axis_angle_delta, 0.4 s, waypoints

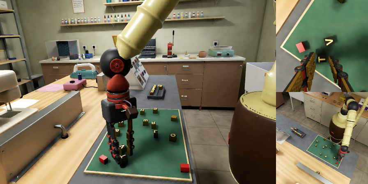R 507 381 49, -1 0 -100, -52 -85 0, 35. Base. Camera 246 772 400, 43 -84 -32, -89 -45 -4

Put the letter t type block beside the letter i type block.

position: 0.0 -0.1 -0.3; rotation: 0.96 0.13 -0.23 0.2; gripper: 1.7
base: 0.0 0.0 0.0
